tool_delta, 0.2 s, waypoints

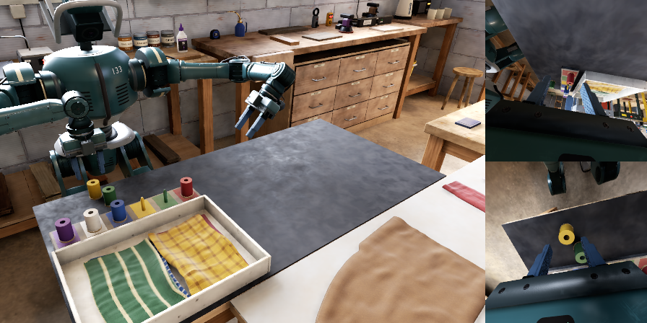R -436 559 898, -1 100 0, 81 1 59, 56. L 16 481 1039, -56 76 -32, 50 0 -87, 58. Base. Camera 651, 1 50 87, 100 -2 0

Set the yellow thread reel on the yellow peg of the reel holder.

R500500540499500500500 L499501500500500500500 B500500500
